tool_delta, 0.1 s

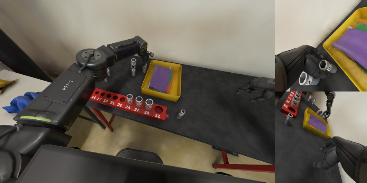R 465 325 228, 11 99 8, -61 0 80, 25, tips 12 13 105, 13 66 105, 5 37 62, -8 34 56, -18 33 50. L 57 416 599, 0 100 0, -38 0 -92, 43, tips 12 -12 104, 20 -67 105, 5 -67 105, -9 -34 55, -18 -33 50. Base. Head 8 52. Camera 503, 0 79 61, 100 0 0

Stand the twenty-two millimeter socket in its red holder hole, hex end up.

R500500500500500500499t500500500i500500500m500500500r500500499l500500500 L500500518500500500500t500500500i500501500m500500500r500500499l499500499 B500500500 E500500
